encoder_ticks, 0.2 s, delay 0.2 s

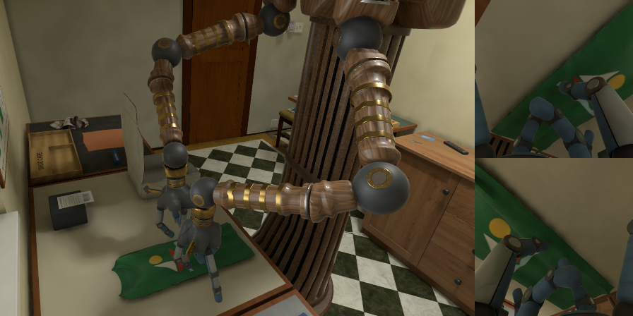R joints 4 75 -124 84 77 -48 -100, 553 130 816, -2 12 -99, -99 -14 0, 30, tips 0 -25 179, 146 0 157, 0 25 179, 26 0 113. L joints 71 60 -119 105 56 -68 -126, 533 284 816, 2 -12 -99, 99 14 0, 31, tips 0 25 179, 146 0 157, 0 -25 179, 27 0 131. Torso joints 502. Base. Camera 759 968 1568, -38 -80 -47, -92 38 9
2096,2902,633,3005,2925,1496,912,30,0,-25,179,146,0,157,0,25,179,26,0,113,2854,2727,694,3244,2682,1271,618,31,0,25,179,146,0,157,0,-25,179,27,0,131,502,0,0,2048

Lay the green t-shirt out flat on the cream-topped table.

2090,2886,631,2985,2918,1503,907,30,0,-25,179,145,0,158,0,25,179,25,0,113,2851,2717,686,3227,2674,1284,614,30,0,26,179,145,0,157,0,-25,179,27,0,123,502,0,0,2048
